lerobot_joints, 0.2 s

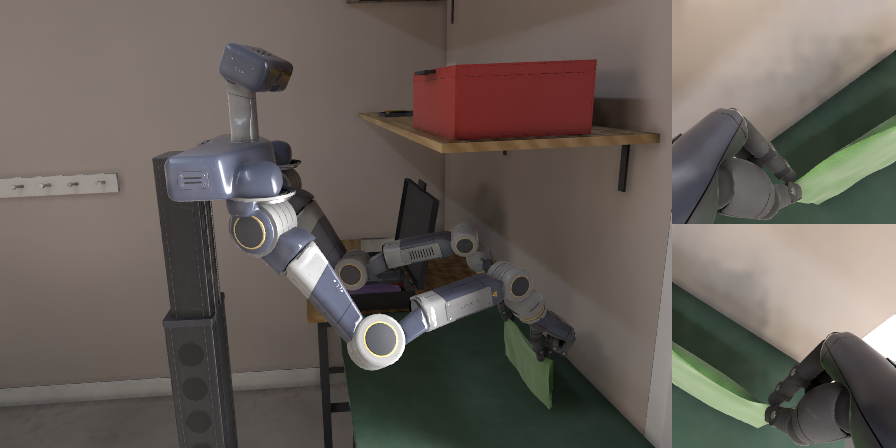R joints 24 50 -47 63 34 -61 16, 669 -160 146, -1 16 -99, 100 8 1, 0, tips 17 38 125, 20 51 126, 6 45 62, -10 43 56, -22 41 51. L joints -17 46 0 59 -11 -68 18, 665 50 146, 1 -1 -100, -100 -1 -1, 0, tips 15 -37 126, 17 -51 125, 6 -45 63, -10 -43 56, -22 -42 51. Torso joints 663. Base. Camera 195 -1169 721, 3 97 -25, 100 -4 -4
{"right_j1.pos": 24.0, "right_j2.pos": 50.3, "right_j3.pos": -46.8, "right_j4.pos": 62.6, "right_j5.pos": 34.4, "right_j6.pos": -61.5, "right_j7.pos": 15.7, "right_grip.pos": 0, "right_thumb_x.pos": 16.9, "right_thumb_y.pos": 37.7, "right_thumb_z.pos": 125.0, "right_index_x.pos": 19.6, "right_index_y.pos": 51.2, "right_index_z.pos": 125.8, "right_middle_x.pos": 6.1, "right_middle_y.pos": 44.8, "right_middle_z.pos": 62.5, "right_ring_x.pos": -9.7, "right_ring_y.pos": 43.3, "right_ring_z.pos": 55.7, "right_little_x.pos": -21.8, "right_little_y.pos": 41.5, "right_little_z.pos": 51.0, "left_j1.pos": -17.0, "left_j2.pos": 45.6, "left_j3.pos": -0.2, "left_j4.pos": 58.8, "left_j5.pos": -10.9, "left_j6.pos": -68.1, "left_j7.pos": 18.4, "left_grip.pos": 0, "left_thumb_x.pos": 14.7, "left_thumb_y.pos": -37.1, "left_thumb_z.pos": 125.6, "left_index_x.pos": 16.7, "left_index_y.pos": -50.7, "left_index_z.pos": 125.4, "left_middle_x.pos": 6.3, "left_middle_y.pos": -44.9, "left_middle_z.pos": 62.7, "left_ring_x.pos": -10.5, "left_ring_y.pos": -43.0, "left_ring_z.pos": 55.9, "left_little_x.pos": -21.8, "left_little_y.pos": -41.6, "left_little_z.pos": 51.1, "t1.pos": 663.1, "forward.pos": 0.0, "left.pos": 0.0, "turn_left.pos": 0.0}

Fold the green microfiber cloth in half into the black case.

{"right_j1.pos": 27.2, "right_j2.pos": 48.3, "right_j3.pos": -47.3, "right_j4.pos": 69.2, "right_j5.pos": 34.9, "right_j6.pos": -65.3, "right_j7.pos": 13.6, "right_grip.pos": 0, "right_thumb_x.pos": 16.5, "right_thumb_y.pos": 52.5, "right_thumb_z.pos": 120.0, "right_index_x.pos": 19.7, "right_index_y.pos": 37.9, "right_index_z.pos": 120.8, "right_middle_x.pos": 6.1, "right_middle_y.pos": 44.8, "right_middle_z.pos": 62.4, "right_ring_x.pos": -9.8, "right_ring_y.pos": 43.5, "right_ring_z.pos": 55.5, "right_little_x.pos": -21.5, "right_little_y.pos": 41.5, "right_little_z.pos": 51.1, "left_j1.pos": -18.7, "left_j2.pos": 41.3, "left_j3.pos": -0.5, "left_j4.pos": 68.3, "left_j5.pos": -12.3, "left_j6.pos": -73.6, "left_j7.pos": 20.8, "left_grip.pos": 0, "left_thumb_x.pos": 16.5, "left_thumb_y.pos": -54.4, "left_thumb_z.pos": 119.6, "left_index_x.pos": 18.6, "left_index_y.pos": -37.8, "left_index_z.pos": 120.7, "left_middle_x.pos": 6.3, "left_middle_y.pos": -44.8, "left_middle_z.pos": 63.0, "left_ring_x.pos": -10.7, "left_ring_y.pos": -43.3, "left_ring_z.pos": 55.6, "left_little_x.pos": -21.3, "left_little_y.pos": -41.5, "left_little_z.pos": 51.1, "t1.pos": 663.1, "forward.pos": -0.1, "left.pos": -0.1, "turn_left.pos": 0.0}
